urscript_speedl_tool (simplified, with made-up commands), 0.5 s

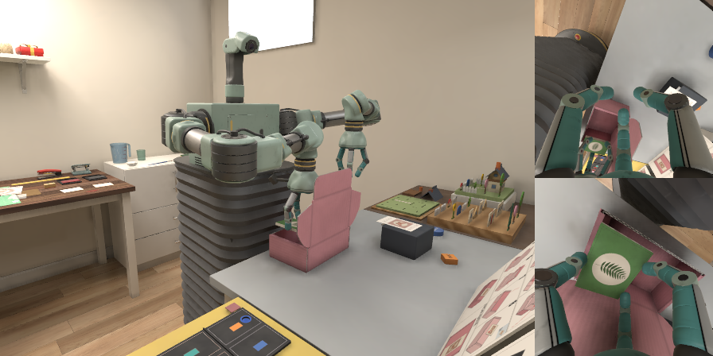R 104 324 867, -1 100 0, 70 0 72, 76, tips 0 -64 146, 31 20 147, -31 20 146. L 294 233 1089, 0 100 0, 98 0 18, 34, tips 0 25 147, 22 -13 147, -21 -13 146. Base. Camera 1236, 0 22 97, 100 -1 0

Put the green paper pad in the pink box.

right: speedl(in_tool([0.000, 0.010, 0.001, 0.00, 0.00, 0.00]), a=5)
right: rq_move(146)
right: set_thumb([0.000, 0.000, 0.000])
right: set_index([0.000, 0.000, 0.000])
right: set_middle([0.000, 0.000, 0.000])
left: speedl(in_tool([0.000, 0.000, 0.000, 0.00, 0.00, 0.00]), a=5)
left: rq_move(195)
left: set_thumb([0.000, 0.000, 0.000])
left: set_index([0.000, 0.000, 0.000])
left: set_middle([0.000, 0.000, 0.000])
set_base([0.000, 0.000, 0.000])
